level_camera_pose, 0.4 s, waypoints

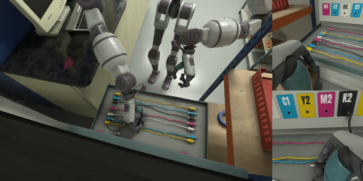R -21 740 179, 50 83 -26, -46 0 -89, 0, tips 25 43 132, 27 71 134, 9 54 80. L 190 695 412, -41 89 -21, -45 1 89, 17, tips 24 -32 133, 25 -84 135, 9 -55 93. Base. Camera 1539, -7 88 46, 100 7 0
R495685295550583474454500411000t500500500i500500500m500500500 L547674353459589479455501589017t500500500i500500500m500500500 B500500500

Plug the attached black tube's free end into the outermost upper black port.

R496685295550581470447501415000t503525487i505477487m500502499
